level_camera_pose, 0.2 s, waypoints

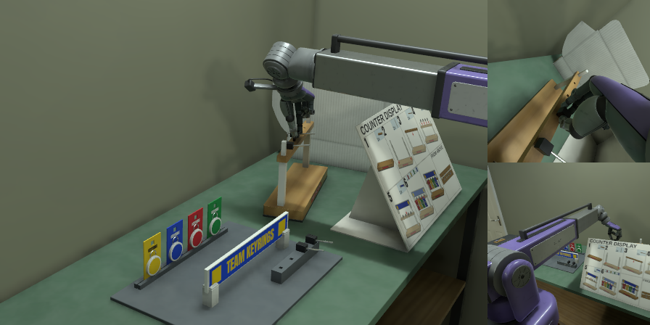R 140 511 1537, 18 98 -5, 24 0 97, 10, tips 15 35 122, 24 61 122, 6 59 123, -8 28 64, -17 31 57. Base. Camera 697, 1 36 93, 100 -2 0
R535628634518598495524500597010t500500500i500500500m500500500r500500500l500500500 B500500500

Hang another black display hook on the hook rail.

R535630634518598495524500597000t501509497i499497500m500495498r500500498l501500501
